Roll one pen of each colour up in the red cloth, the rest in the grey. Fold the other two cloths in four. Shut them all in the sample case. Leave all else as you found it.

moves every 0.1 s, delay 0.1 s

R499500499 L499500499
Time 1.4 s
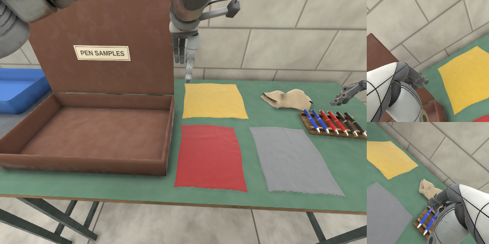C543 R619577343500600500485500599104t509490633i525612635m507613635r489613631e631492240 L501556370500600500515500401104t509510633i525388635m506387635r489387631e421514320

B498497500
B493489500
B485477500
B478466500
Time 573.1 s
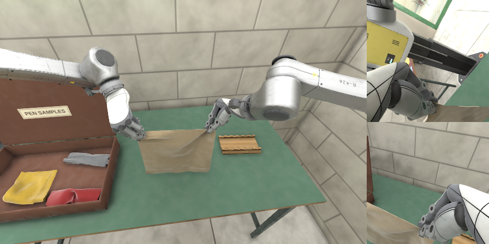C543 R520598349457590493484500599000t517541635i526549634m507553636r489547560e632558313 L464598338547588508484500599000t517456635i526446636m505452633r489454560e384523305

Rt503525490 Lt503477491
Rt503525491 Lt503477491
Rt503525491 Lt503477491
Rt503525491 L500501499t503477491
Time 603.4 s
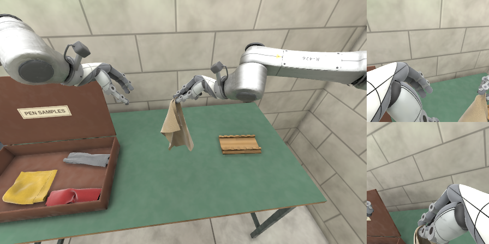C543 R494583368420559493494504600000t517540635i526553636m507553635r489547560e619541325 L454573359555583510518500402048t513481634i525417635m507417635r489456571e359544280

R501500501495513494500t502520493 L501515498501498495500
R501500501496513493500t502520493 L501514498501498495500
R500500501496513493500t502520493 L501514499501498495500
R500500500496513494500t502520493 L502514498501498495500
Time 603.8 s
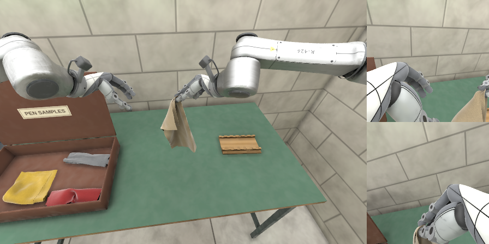C543 R495583370425566504514510598000t517540635i526553636m507553635r489547560e615539328 L455579359561578513520500402049t513482634i525417635m507417635r489456571e358548278

R500500501495512494500t502520493 L502515498501498495500
R500501501495512493500t502520493 L501514498502498495500
R501501501495513493500t502520493 L501514498502498496500
R500501501496513493500t502520493 L501514498501498496500
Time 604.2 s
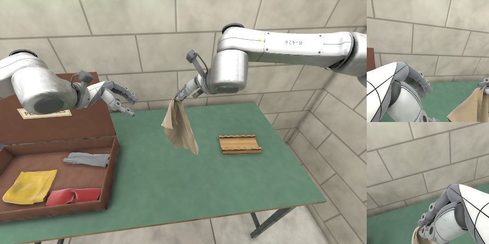C543 R495583371433573512533515593000t517540635i526553636m507552635r489547560e607536333 L455585359566574517523501403049t513482634i525417635m507417635r489456571e357553276

R500500501496513494500t502520493e475489511 L502514498501498495500
R500500501495513494500t502520493 L502514498501498495500
R500501501495513493500t502520493 L502514498501498495500
R500501502495513493500t502520493 L502514498501498495500
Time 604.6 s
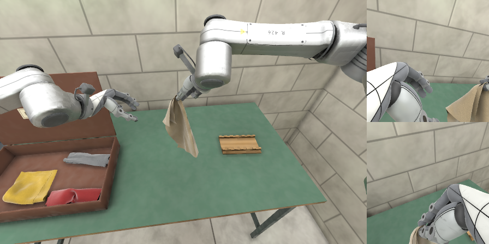C543 R496583372443580519551517584000t517540635i526553636m507552635r489547560e598531337 L456591359570569519526501403049t513482634i525417635m507417635r489456571e356558275

R500501502495513494500t502520493 L502515498501498495500
R500501502495512494500t502520493 L501515498501498496500
R501500502496512493500t502520493 L502514498501498496500
R501501502496513493500t502520493 L502514498501497495500
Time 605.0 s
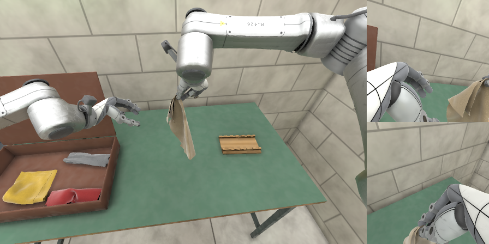C543 R496584374455586522567517572000t517540635i526553636m507552635r489547560e588529340 L457596358574563522529500404049t513482634i525417635m507417635r489456571e356565273

R500501502496513494500t502520493 L502514498502497495500e500514496
R500501502495513494500t502520493 L501513498502498496500e500511496
R500501502495513494500t502520493e475490503 L502511498501499497500e501513496
R500501502495513494500t502520493e474484501 L502508498500499497500e501512497
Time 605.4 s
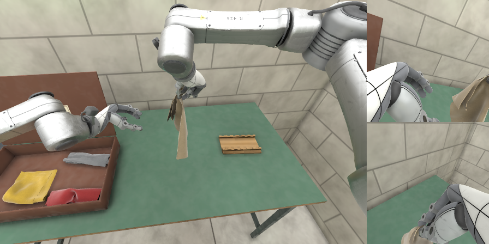C543 R497584375468592524581514556000t517540635i526553635m507552634r489547560e578527342 L458602358577558526532500405049t513482634i525417635m507417635r489456571e356570271

R500500502496512494500t502520493e474483500 L501506498500499498500
R501500502496512493500t502520493e474484499 L501503499
R501501502495513493500t502520493e473484498
R501501503495513494500t502520493e473487498
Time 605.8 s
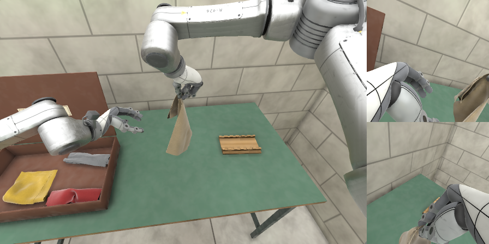C543 R497585376481596523591509540000t517540635i526553635m507552634r489547560e567520342 L458603358578556527533500406049t513482634i525417635m507417635r489456571e356574270

R500500503496512494500t502520493e474489498
R501501502496511495500t502520493e477490497
R501501502496510495500t502520493e477492497
R501501501497508496500t502520493e483494497
